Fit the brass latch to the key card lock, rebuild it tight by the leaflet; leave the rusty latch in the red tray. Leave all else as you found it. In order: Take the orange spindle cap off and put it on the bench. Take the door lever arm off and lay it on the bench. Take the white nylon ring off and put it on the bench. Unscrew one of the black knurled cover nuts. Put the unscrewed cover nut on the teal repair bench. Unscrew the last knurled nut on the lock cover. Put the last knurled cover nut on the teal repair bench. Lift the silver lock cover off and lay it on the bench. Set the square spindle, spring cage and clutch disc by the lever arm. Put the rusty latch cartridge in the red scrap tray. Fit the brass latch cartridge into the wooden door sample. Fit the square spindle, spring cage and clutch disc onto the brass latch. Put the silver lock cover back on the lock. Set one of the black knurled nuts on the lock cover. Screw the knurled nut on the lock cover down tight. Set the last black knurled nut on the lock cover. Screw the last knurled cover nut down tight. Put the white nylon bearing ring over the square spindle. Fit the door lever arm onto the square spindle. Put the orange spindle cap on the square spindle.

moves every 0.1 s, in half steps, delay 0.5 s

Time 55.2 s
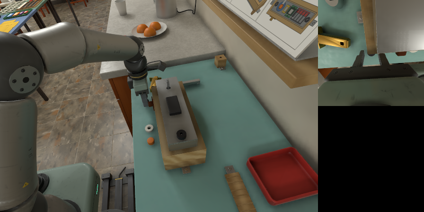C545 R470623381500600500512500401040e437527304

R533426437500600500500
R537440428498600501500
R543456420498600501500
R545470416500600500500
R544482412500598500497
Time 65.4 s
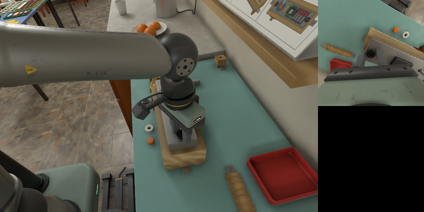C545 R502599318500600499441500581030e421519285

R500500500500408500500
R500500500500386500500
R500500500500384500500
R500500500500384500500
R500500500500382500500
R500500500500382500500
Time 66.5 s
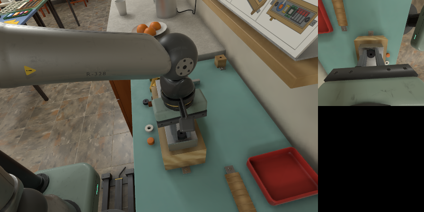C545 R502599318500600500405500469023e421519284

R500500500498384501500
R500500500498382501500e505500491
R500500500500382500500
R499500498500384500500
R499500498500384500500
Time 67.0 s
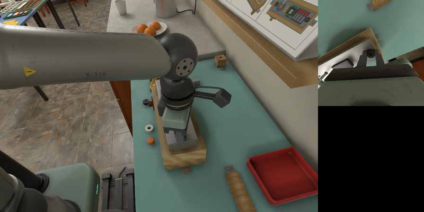C545 R503599318501600500485500401023e421519284

R500500500500384500500
R500500500500384500500
R500500500500382500500
R500500500500382500500
R500500500500384500500
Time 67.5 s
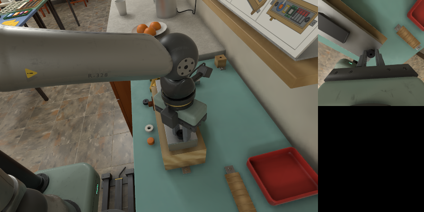C545 R502599318500600500588500452023e422519282

R500500500500384500500
R502500499500384500500
R502500499500384500500
R502500499500392500500
R500500500500432500500
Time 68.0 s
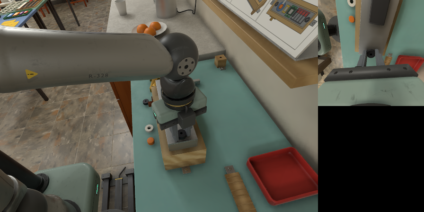C545 R502599318500600500582500557023e423519281

R500500500500476500500
hold
hold
R500500500500500500510
R500500500500500500509
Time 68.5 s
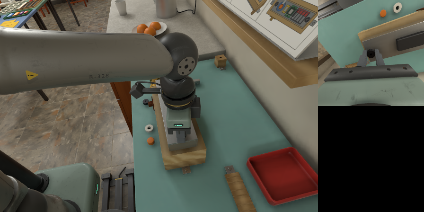C545 R502599318500600500499500600023e423519280

hold
hold
R500500500500526500500
R500500500500574500500
R500500500500606500500
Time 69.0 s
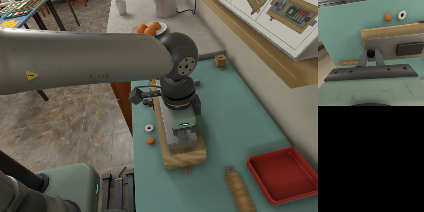C545 R502599318500600500489500599033e423519280

R502500499500614500500
R500500500500616500500
R500500500500616500500
R500500500500616500500
R500500500500618500500
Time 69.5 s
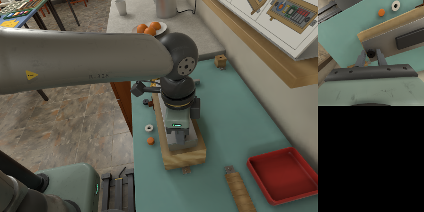C545 R502599318500600500525500597032e423519280

R500500500500618500500
R500500500500616500500
R500500500500616500500
R500500500500616500500
R500500500500616500500
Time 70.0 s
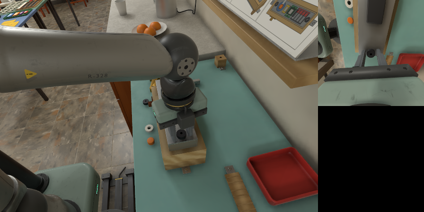C545 R503599318500600500598500521032e422519282

R500500500500616500500
R500500500500616500500
R500500500501618502500
R500500500501618502500
R500500500500616500500
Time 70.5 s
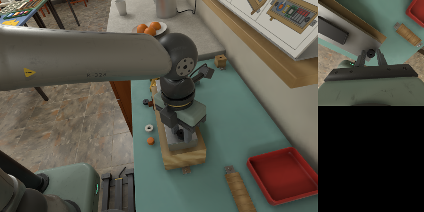C545 R503599318501600500563500422032e422519283

R498500501500616500500
R500500500500616500500
R500500500500616500500
R500500500500616500500
R500500500500616500500
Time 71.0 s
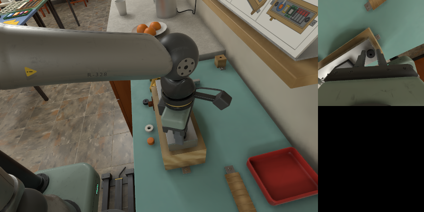C545 R503599318500600500458500409032e422519284

R500500500500616500500
R500500500500616500500
R500498500499616498500
R500500500499590498500
R500500500500544500500
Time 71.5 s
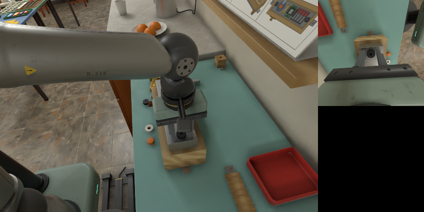C545 R502599318500600500400500508032e421519285

hold
hold
hold
R500500500500500500482
hold
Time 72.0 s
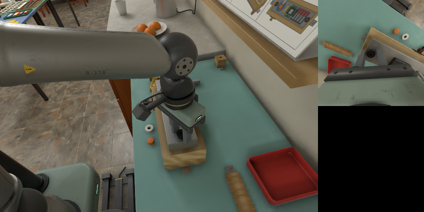C545 R502599318500600500439500579032e421519285

hold
hold
R500500500500472500500
R500500500500426500500
R500500500500396500500
R500500500500386500500
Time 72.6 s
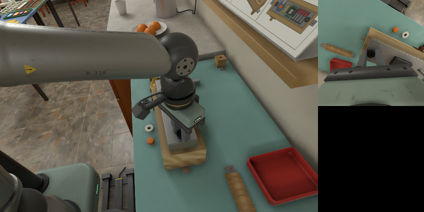C545 R502599318500600500441500581024e421519285

R500500500500384500500
R500500500500382500500
R500500500500382500500
R500500500500384500500
R500500500500384500500
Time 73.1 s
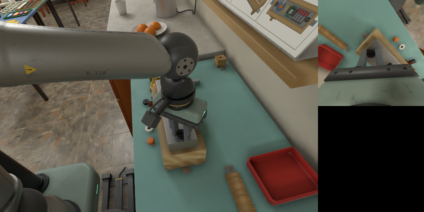C545 R502599318500600500410500545024e421519285

R500500500500384500500e504500489
R500500500500384500500
R500500500500384500500
R500500500500382500500
R500500500500382500500
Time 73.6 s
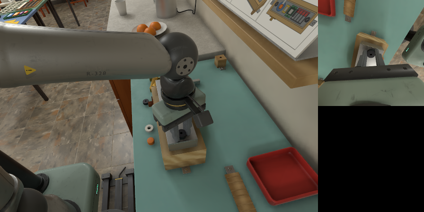C545 R502599318500600500420500440024e421519284

R500500500500384500500
R500500500500384500500
R500500500500384500500
R500500500500384500500
R500500500500384500500
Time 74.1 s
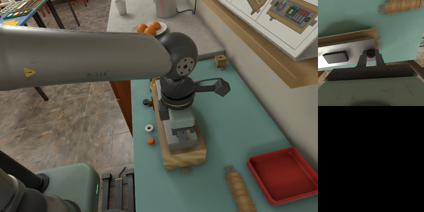C545 R503599318500600500529500404024e422519282

R500500500500384500500
R500500500500382500500
R500500500500382500500
R500500500500384500500
R500500500500384500500
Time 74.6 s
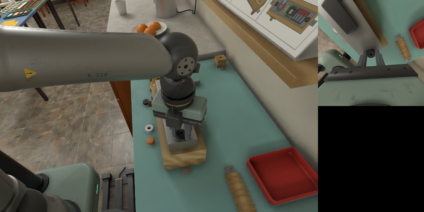C545 R502599318500600500596500472024e422519282

R500500500500384500500
R500500500500384500500
R500500500500410500500
R500500500500456500500
hold
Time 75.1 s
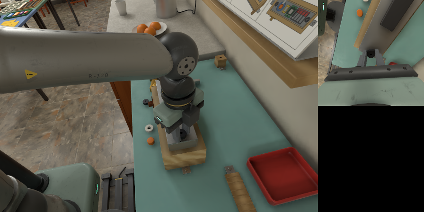C545 R502599318500600500559500581024e423519281

hold
R500500500500500500510
R500500500500500500508
hold
hold
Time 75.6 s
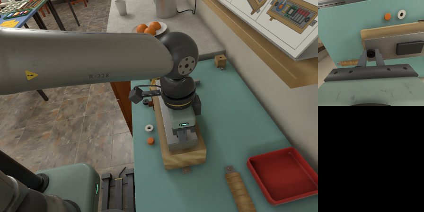C545 R502599318500600500489500599024e423519280

R500500500500508500500
R500500500500550500500
R500500500500594500500
R500500500500612500500
R500500500500616500500
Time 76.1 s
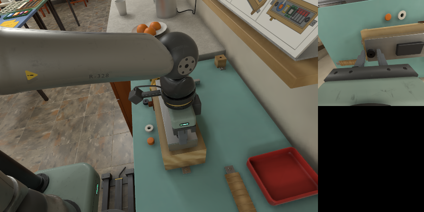C545 R502599318500600500489500599034e423519280

R500500500500616500500
R500500500500616500500
R500500500500616500500
R500500500500618500500
R500500500500618500500
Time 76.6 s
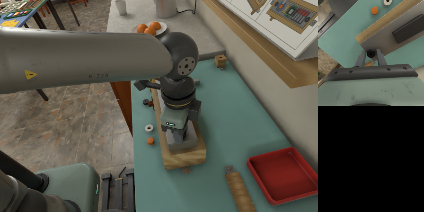C545 R502599318500600500545500589032e423519281

R500500500500616500500
R500500500500616500500
R500500500500616500500
R500500500501616502500
R500500500501616502500
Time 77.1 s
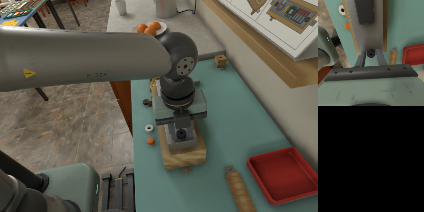C545 R502599318500600500600500499032e422519282

R500500500500616500500
R500500500500618500500
R500500500500618500500
R500500500500616500500
R500500500500616500500
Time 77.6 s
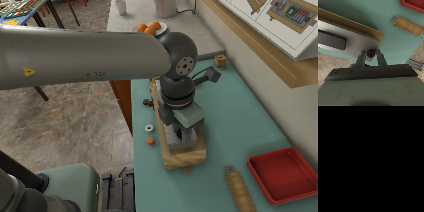C545 R502599318500600500544500410032e422519283

R500500500500616500500
R500500500500616500500
R500500500500616500500
R500500500500616500500
R500500500500616500500
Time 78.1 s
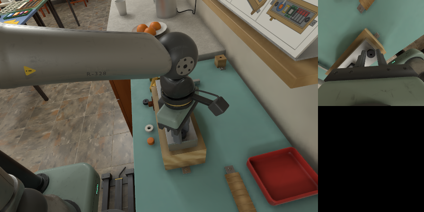C545 R502599318500600500439500421032e421519284

R500500500500616500500
R500500500500608500500
R500500500499568498500
R500500500499524498500
hold
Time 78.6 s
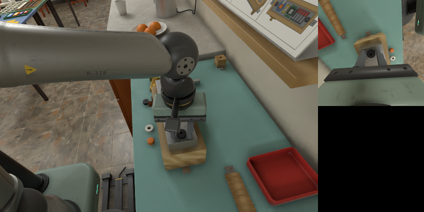C545 R502599318500600500402500519032e421519285

hold
R500500500500500500482
hold
hold
hold
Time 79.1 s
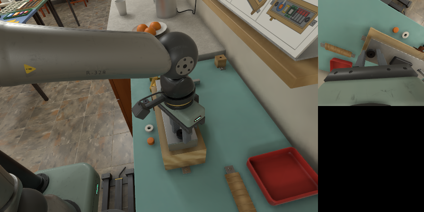C545 R502599318500600500441500581032e421519285

R500500500500490500500
R500500500500450500500
R500500500500408500500
R500500500500388500500
R500500500501384502500
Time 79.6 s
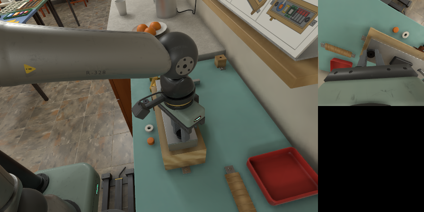C545 R502599318500600500441500581022e421519285

R500500500500384500500
R500500500500382500500
R500500500500382500500
R500500500500384500500
R500500500498384501500
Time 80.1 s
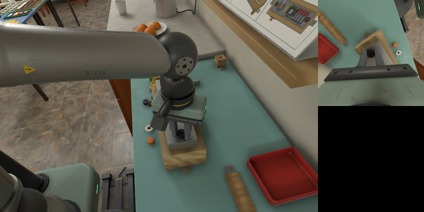C545 R502599318500600500403500524022e421519285

R500500500500384500500
R500500500500384500500
R500500500500384500500e505502491
R500500500500384500500
R500500500500382500500
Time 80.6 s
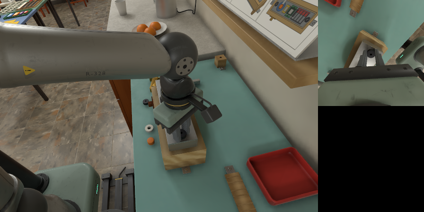C545 R503599318500600500444500417022e421519284

R500500500500382500500
R500500500500384500500
R500500500500384500500
R500500500500384500500
R500500500500384500500
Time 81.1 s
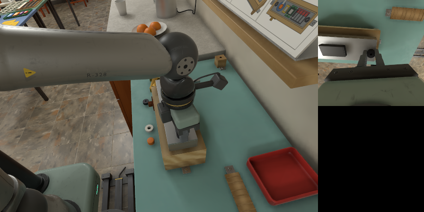C545 R503599318500600500539500408022e422519282

R500500500500384500500
R500500500500382500500
R500500500500384500500
R500500500500384500500
R500500500500382500500
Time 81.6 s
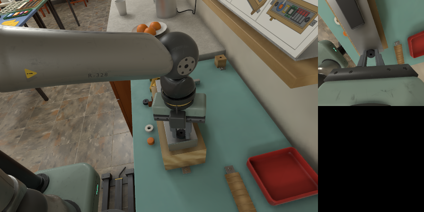C545 R502599318500600500600500494022e422519282

R500500500500382500500
R500500500500392500500
R500500500500434500500
R500500500500476500500
hold
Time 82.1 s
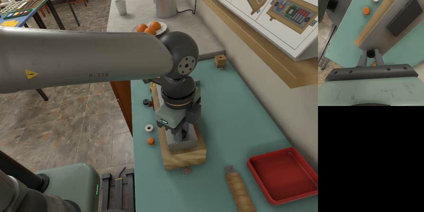C545 R502598318500600500550500587022e423519281

hold
R500500500500500500510
hold
hold
hold
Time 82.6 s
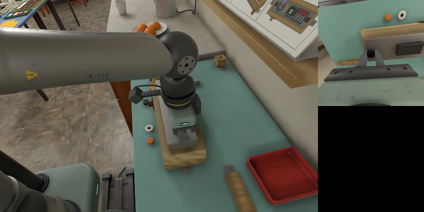C545 R502598318500600500488500599022e423519280

R500500500500510500500
R500500500500550500500
R500500500500592500500
R500500500500610500500
R500500500500614500500
R502500499500614500500
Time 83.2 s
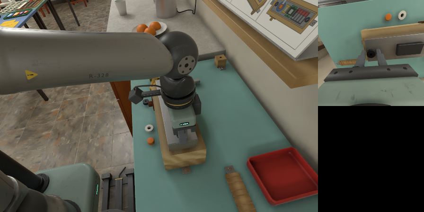C545 R502598318500600500488500599032e423519280

R500500500500614500500
R500500500500616500500
R500500500500616500500
R500500500500614500500
R500500500500614500500
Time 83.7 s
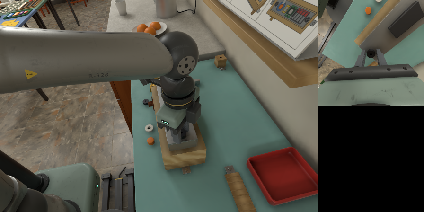C545 R502598318500600500571500570032e423519281

R500500500500614500500
R500500500500614500500
R500500500500614500500
R500500500500608500500
R500500500500566500500
